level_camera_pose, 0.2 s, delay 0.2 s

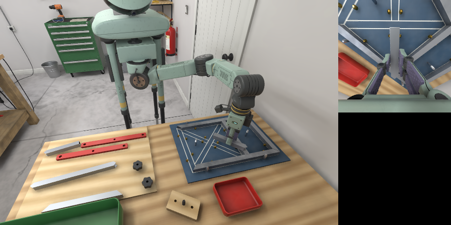R 242 499 445, 0 100 0, 54 0 84, 19. Base. Camera 1428, -1 63 78, 100 2 0
R561625361500600500554500584019 B500500500

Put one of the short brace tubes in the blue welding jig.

R561629361500600500554500584000
